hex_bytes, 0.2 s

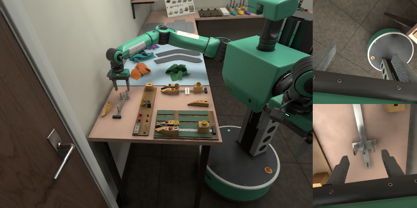R -244 599 905, 1 100 0, -100 1 9, 64. L 324 433 346, 0 100 0, -37 0 93, 110. Base. Camera 1492, -4 63 78, 100 7 0

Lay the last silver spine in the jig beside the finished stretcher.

8048057FF8008008006BD800800800800800800000800800800
